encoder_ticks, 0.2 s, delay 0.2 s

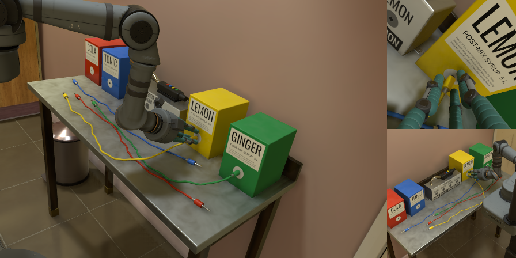R joints 78 -56 87 102 4 -83 110, 622 -256 67, 88 1 -47, 47 2 88, 28. Torso joints 906. Camera -81 -893 605, 65 59 -47, 72 -68 15
2932,1405,3040,3205,2090,1105,3295,28,906

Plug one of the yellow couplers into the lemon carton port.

2946,1395,3038,3234,2105,1083,3302,28,906
